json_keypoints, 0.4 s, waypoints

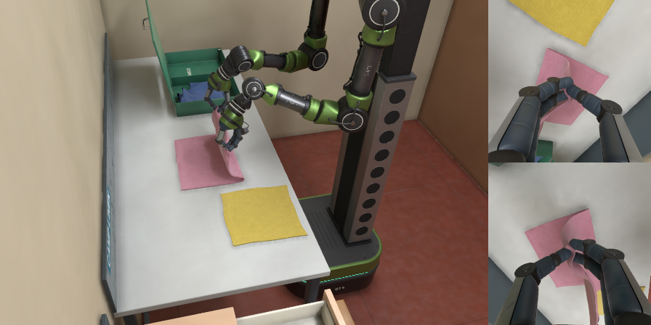R 506 -139 960, 13 0 -99, -96 24 -13, 0, tips 0 -5 141, 12 8 144, -12 9 144. L 516 126 967, 13 0 -99, 93 35 12, 0, tips 0 3 141, 12 -3 143, -12 -7 144. Base. Camera 757 1355 1953, -18 -74 -65, -97 23 1
{"right": {"points": [490.5, -139.7, 1078.7, 515.7, -141.7, 961.0, 496.5, -136.9, 958.4], "thumb": [0.0, -5.3, 140.8], "index": [11.5, 8.2, 144.1], "middle": [-11.5, 8.7, 144.3]}, "left": {"points": [500.8, 126.6, 1085.8, 525.7, 129.7, 968.0, 507.1, 122.8, 965.6], "thumb": [0.0, 3.4, 141.4], "index": [11.5, -3.5, 143.3], "middle": [-11.5, -6.5, 144.3]}, "base": [0.0, 0.0, 0.000]}

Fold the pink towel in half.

{"right": {"points": [540.6, -140.5, 1052.9, 557.4, -142.4, 933.7, 538.0, -137.6, 932.6], "thumb": [0.0, 15.7, 127.7], "index": [11.5, -9.7, 134.9], "middle": [-11.5, -9.6, 134.8]}, "left": {"points": [553.9, 127.3, 1063.2, 571.3, 130.5, 944.1, 552.5, 123.6, 942.9], "thumb": [0.0, -18.4, 126.6], "index": [11.5, 13.0, 134.5], "middle": [-11.5, 13.3, 133.7]}, "base": [0.0, -0.1, 0.000]}
